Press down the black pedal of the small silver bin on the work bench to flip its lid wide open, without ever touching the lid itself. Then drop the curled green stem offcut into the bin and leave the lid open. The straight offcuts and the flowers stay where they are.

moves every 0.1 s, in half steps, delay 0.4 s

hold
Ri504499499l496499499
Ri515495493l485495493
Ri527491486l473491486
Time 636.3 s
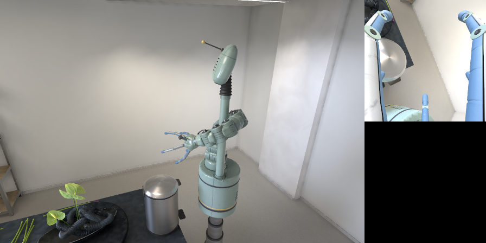C523 R485666545437549560569502572182t500400692i595469692m559581692r441581692l405469692e575617529

Ri530490483l470490483
Ri525492483l475492483
Ri514495488l486495488
hold
Ri505498495l495498495
Rt500502500i507498494m499498500r501498500l493498494
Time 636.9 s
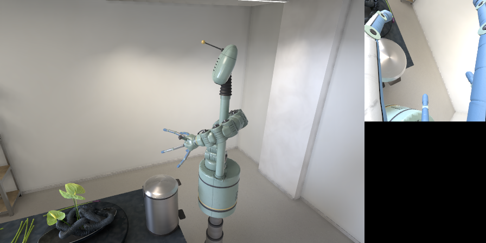C523 R485666545436549559569502572182t500400691i624460677m559581692r441581692l376460677e575617529

Rt500500499i501500500m496495501r504495501l499500500
Rt500521507i485505512m486481506r514481506l515505512
Rt500525507i483506514m486481505r514481505
Rt500525506i482506513m486481504r514481504l519506513
Rt500526504i494502504m486481502r514481502l520507512
Rt500526502m486481501r514481501l521507511
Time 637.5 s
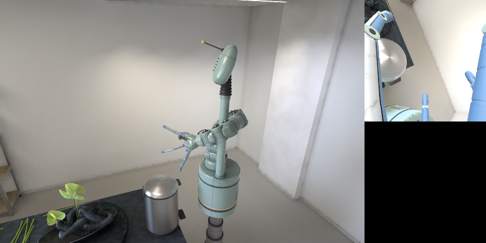C523 R485666545436549559569502572182t500401691i638455666m557578692r443578692l362455666e575617529

Rt500526501m486481500r514481500l522507509
Rt500526498m486481498r514481498l522507508
Rt500522497m487482497r513482497l522507506
Rt500515497m487482496r513482496
Rt500510496m488483495r512483495l504501501
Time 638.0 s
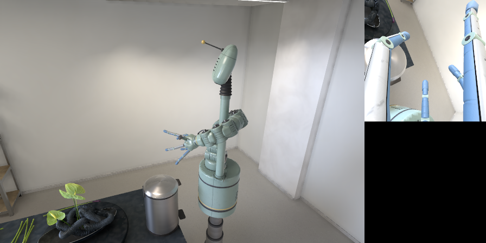C523 R485666545436549559569502572098t500446701i610464687m533545698r467545698l403469694e575617529

Rt500510495m491488496r509488496l495498499
Rt500510495l495498499
R507500492496500500500l499500500
R520498482487502501500l498499500e504480517
R534498469472502504500t500501499l499500500e505464530
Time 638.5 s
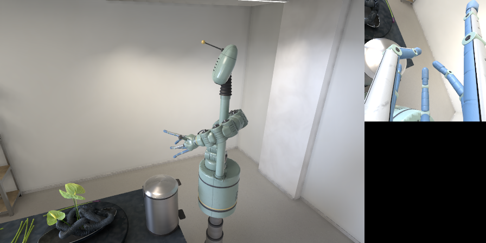C523 R485666545436549559569502572026t500479697i610464687m511515693r489515693l440481706e575617529

R548498457461504506500e515462538
R566498445452506506500
R583498435443508507500l501500500
R596494429436510502500l502501500
R605488428432510496500l503501500
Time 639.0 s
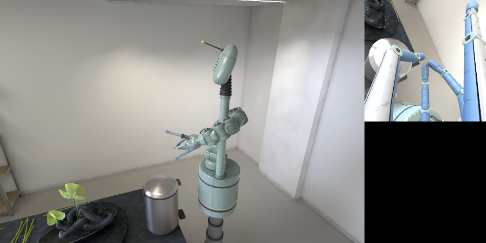C523 R489666540436554554569511571010t500489692i610464687m507509691r493509691l438480705e576613533

R612486432432512492500l506502500
R621484437434514488500l508502500
R626478446436516482500l509503500
R627474455440520473500l509503500
R624466462442522468500l509503499
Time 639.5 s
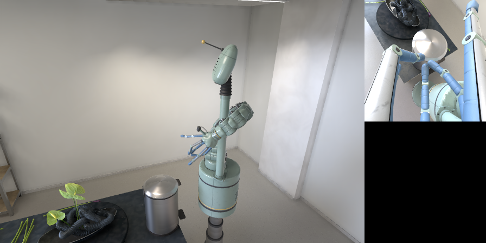C523 R512666521436573524573547549009t500489691i610464687m507509691r493509691l440481705e588608547

R623460468443522466500l508503499
R619456479447526461500l508502499
R610450489453528457500l508503498
R599442495456530454500l507502498
R592436501457530452500l507502498
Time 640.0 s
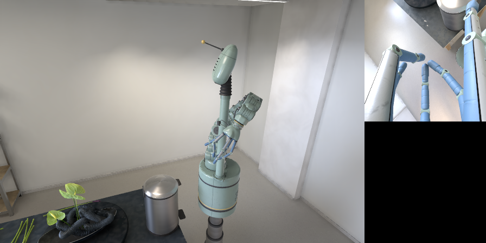C523 R546660504450586486586551506009t500489691i610464687m507509691r493509691l455485705e597605564

R583430508460530451500l508503498
R575424513462530450500l508503497
R564420518463528448500l507502497
R557416524463528448500l506502497
R552414532466526447500l507502497
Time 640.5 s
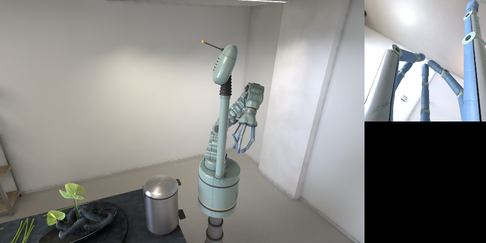C523 R576645499475586456594509466009t500489691i610464687m507509691r493509691l468489702e600601579

R547412534466524445500l507502496
R540412540467520443500l506502496
R535412547467518443500l506502496
R531410552468516441500l504501497
R528410557469512440500l503501498
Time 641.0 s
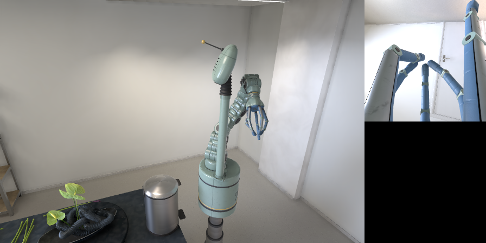C523 R595622504499572431573453450009t500489691i611464687m507509691r493509691l480494697e601600596

R525412564470506440500
R521412569470502440500
R517414570470498440500
R515416573471494438500
R513414579471488438500
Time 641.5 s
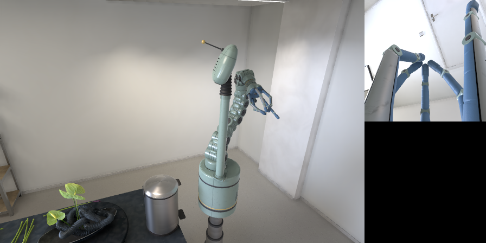C523 R606596515518543412527411462009t500489691i611464687m507509691r493509691l489497692e600604615

R509412579472482441500
R503412577472478443500
R498410579472476441500
R488408577474474442500
R479404573473472444500
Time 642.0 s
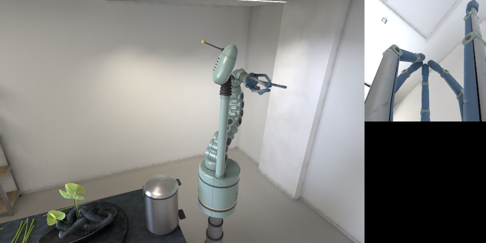C523 R612570535536502407473405487009t500489691i611464687m507509691r493509691l490497691e594613633

R467402571473470444500
R455402568476470443500
R436406560477472441500
R418408548477474441500
R400416539477476439500
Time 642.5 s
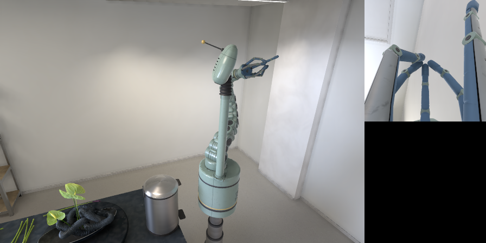C523 R611542557546458422429430495009t500489691i611464687m507509691r493509691l490497691e584621642

R384424530477478439500
R372436521479480442500
R364450511482486445500
R355464505483490446500
R353478505483492447500
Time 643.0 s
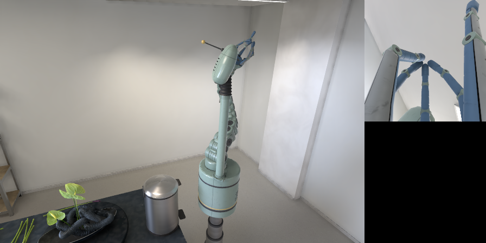C523 R591515574532423445405474482009t500489691i611464687m507509691r493509691l490497691e579621640

R353492505484496455500e503480456
R350506503485500457500e495480459
R347518509486504460500
R354528509485506462500
R357538511488508465500
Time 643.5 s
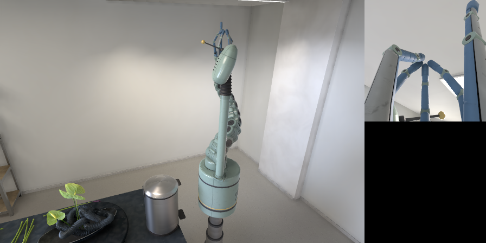C523 R552502578496408461407518468009t500489691i611464687m507509691r493509691l490497691e580617630

R361548517490512466500
R374550522492512471500
R399544519495510476500
R423534514495508481500
R443524511497506486500
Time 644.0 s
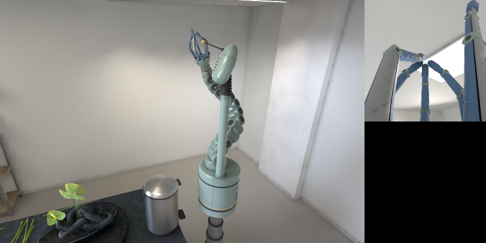C523 R511508581464411473417544465009t500489691i611464687m507509691r493509691l490497691e576612620

R470514505499504493500
R488506502
hold
hold
Ri507498495
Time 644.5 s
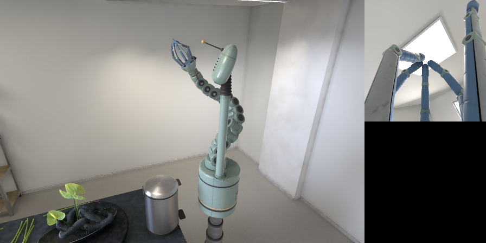C523 R484520586445419481425558468009t500489691i611464687m507509691r493509691l490497691e571609614

hold
Ri508498495
Ri504499497
Ri502499499
hold
hold
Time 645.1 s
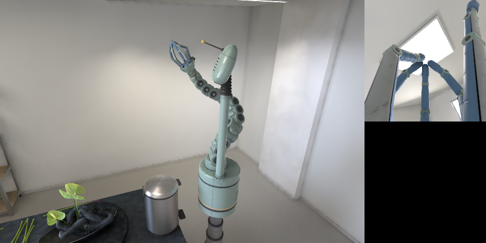C523 R483520587444419481425559468009t500489691i611464687m507509691r493509691l490497691e571609614

Ri502499499
hold
Ri499500500
Ri497501502
Ri494502503
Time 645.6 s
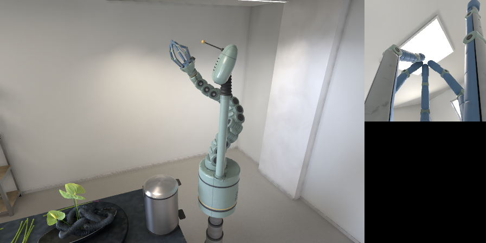C523 R483520587444419481425559468009t500489691i612464686m507509691r493509691l490497691e571609614

hold
Ri508498495
Ri508497496
Ri508497496
Ri504499497
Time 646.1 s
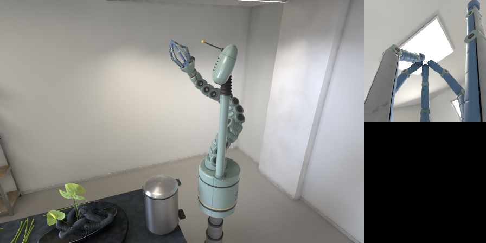C523 R483520587444419481425559468009t500489691i605466690m507509691r493509691l490497691e571609614

Ri502499499
Ri494502503
hold
Ri495502502
Ri495501502
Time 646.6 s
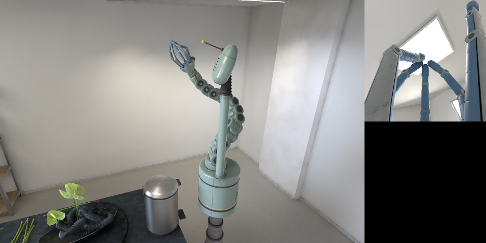C523 R483520587444419481425559468009t500489691i611464686m507509691r493509691l490497691e571609614

Ri495502502
Ri494502502
Ri495502501
Ri494502501
R498502499i493502502
R486512503500502496500i492503502
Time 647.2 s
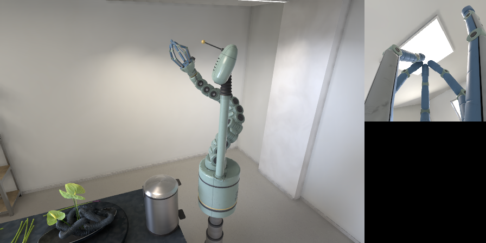C523 R483520587444419481425559468009t500489691i601467691m507509691r493509691l490497691e571609614

R469526507499504491500i492503501
R447544513501506487500i493502501e484508502
R429560516501508483500i493502501e476512505
R414574521499510480500i492503500e473508498
R408582523500512478500i493502500
R408588523503512477500i493502500
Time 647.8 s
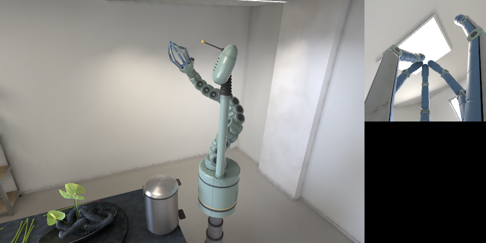C523 R480523587442421482427561469009t500489691i587472694m507509691r493509691l490497691e571609613

R413594523504510476500i492502500
R417602522506510474500i493502499
R423602520508510475500i493502499
R427604520507510477500i493502499
R430610519506510474500i493502499
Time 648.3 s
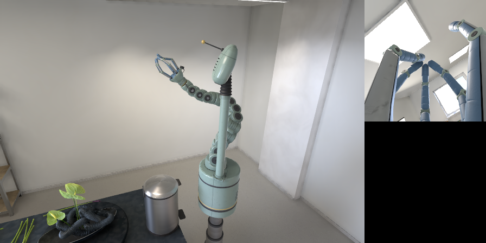C523 R457543593428432488436573476009t500489691i575476695m507509691r493509691l490497691e563612613

R437614515507508473500i493502498
R445616518509506473500i493502498
R449620520509504473500e472518515
R450620516507504473500e474514511
R455622514507506473500e472510506
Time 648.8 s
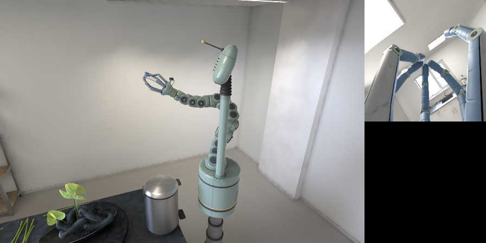C523 R435573599414450491451586486009t500489691i562480694m507509691r493509691l490497691e555614613

R462624519510506471500e472508506
R469624524508504471500e476508505
R476624522505502472500e475508507
R481626520505504472500e475510507
R485626522506504470500e473510508
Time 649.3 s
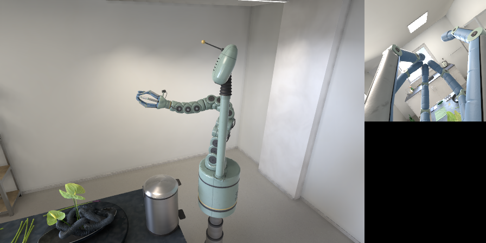C523 R420611604403475493475597495009t500489691i556482692m507509691r493509691l490497691e546619616

R488628523506504470500
R494628526504504469500
R501626524504504469500
R508626527503504471500
R515626528501504470500
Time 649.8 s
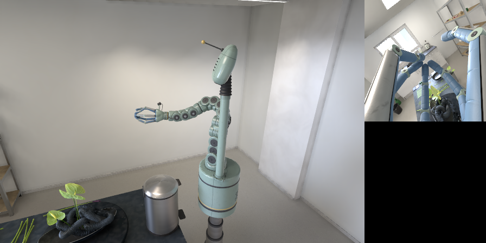C523 R414643610400498495498600501009t500489691i556482692m507509691r493509691l490497691e540622619

R519624527502504468500
R522626526502504468500e469520513
R524626525501504470500e465524516
R531622526500504470500
R538622522500504468500
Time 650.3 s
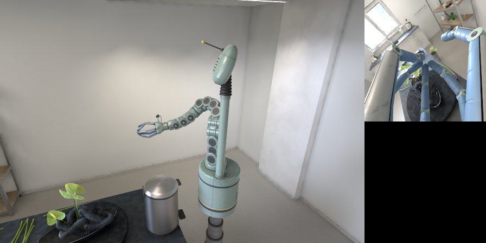C523 R416683618404527499527596503009t500489691i556482692m507509691r493509691l490497691e529626622

R544620520500504468500
R549620518498504469500
R551618517498504469500
R554616516500502470500
R559616509498502469500
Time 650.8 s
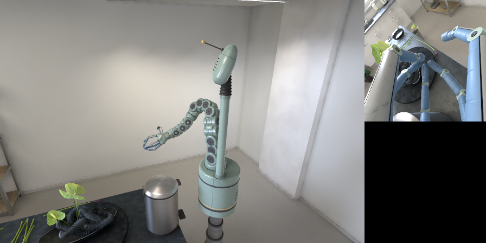C523 R424715624413550501550587502009t500489691i556482692m507509691r493509691l490497691e522632626

R561614503498500469500e463544515
R565612499496500468500
R569610496496500468500
R571610490495498470500
R570606483494498472500
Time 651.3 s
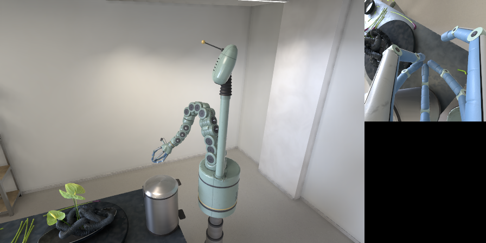C523 R439748628430571501571570499009t500489691i556482692m507509691r493509691l490497691e512642630

R572604471492496473500
R571600460490496477500
R572594445488494478500
R570586434487492479500
R567578421483490482500e480582501
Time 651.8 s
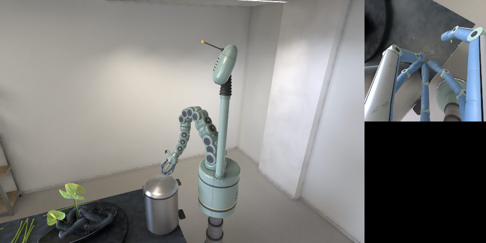C523 R459779625451587495587548498009t500489691i556482692m507509691r493509691l490497691e502659635

R564572412481490483500e488586502
R559560410480490485500e491580496
R558550407479490487500
R553538414480492490500
R543528427483494493500
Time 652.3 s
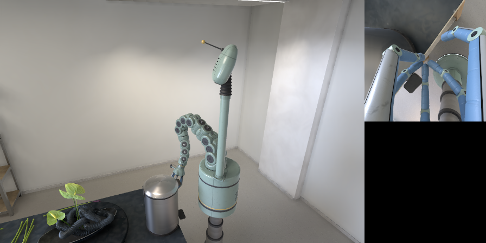C523 R479805608470593481595530499009t500489691i556482692m507509691r493509691l490497691e494681636

R535520441485496494500
R528514453489496495500
R526510459489496495500
R523510460491496496500
R519508469493498497500
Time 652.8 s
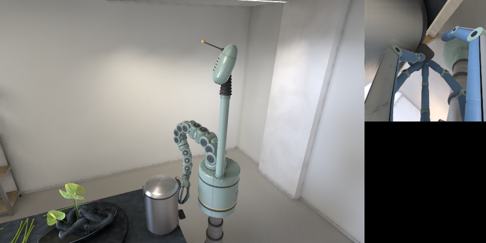C523 R494817584482591463598521502009t500489691i556482692m507509691r493509691l490497691e492700634

R514504477494498498500
R507502488
hold
hold
hold
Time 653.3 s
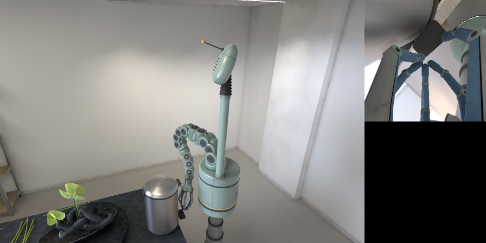C523 R501820572486588454598517504009t500489691i556482692m507509691r493509691l490497691e493709632

R499502497
R497504497
R497506497
R497506497
R495506496
R495508496
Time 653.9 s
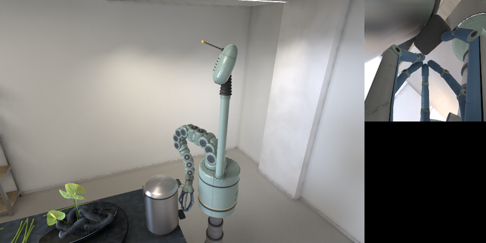C523 R502821570487587453598517504009t500489691i556482692m507509691r493509691l490497691e492710632

R495508496
R495506496
R496508498
R497508501
R499508502
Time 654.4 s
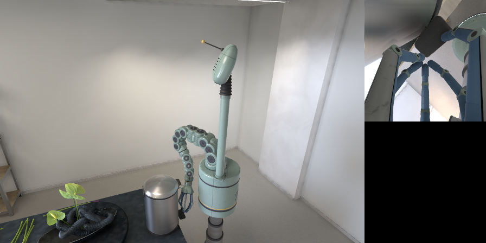C523 R501822569487587453599517504009t500489691i556482692m507509691r493509691l490497691e491711631

R500510500
R500498500
R501496498i505499502
hold
Ri501500500
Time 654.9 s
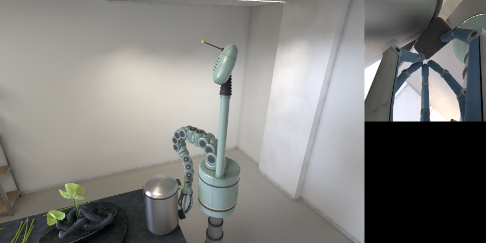C523 R500824569487588454598517504009t500489691i553483691m507509691r493509691l490497691e491713630

hold
Ri500500499
R500508500
R500534500i499500500
R500564500498500499500
R505598493i502499504
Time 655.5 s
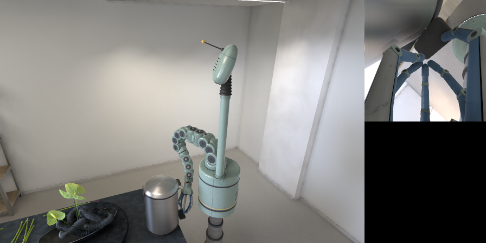C523 R500824569487588454598517504009t500489691i556482692m507509691r493509691l490497691e491713630

R510600487i501500504
R507528488i506498505
R498502499500500500500i516495504
hold
hold
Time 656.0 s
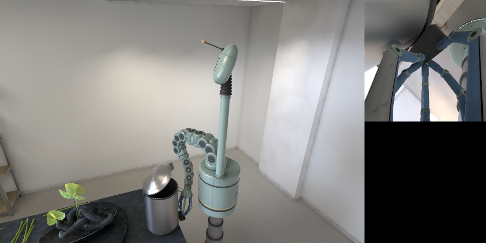C523 R499834570485588455598519505009t500489691i535489682m507509691r493509691l490497691e491722629

hold
hold
R502484496
R504462495
R506440502497498501500
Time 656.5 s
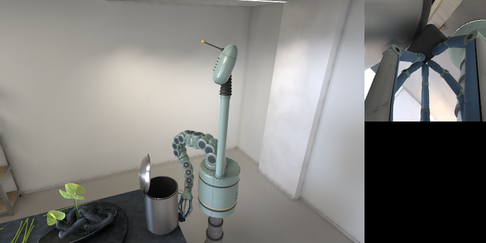C523 R499837571485589456598519505010t500489691i529491681m507509691r493509691l490497691e491724629

R501428513500494504500
R494442526503484508500
R484466539505474513500
R481478546507470516500
R480482550508468518500
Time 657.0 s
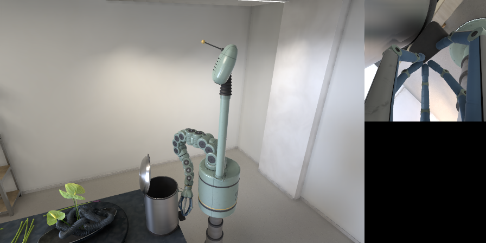C523 R500827571485588456598520506010t500489691i542486685m507509691r493509691l490497691e492714631

R478484547509468519500
R477486547510470517500
R475488546510468517500
R473488545510468517500
R472488542510470517500
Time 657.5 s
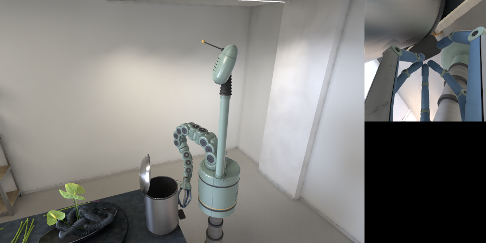C523 R496819581483589457591531528010t500489691i542486685m507509691r493509691l490497691e492704635

R471488538511470515500
R472490536514468514500
R471490538514468514500
R471490540514470514500
R471490540514470514500
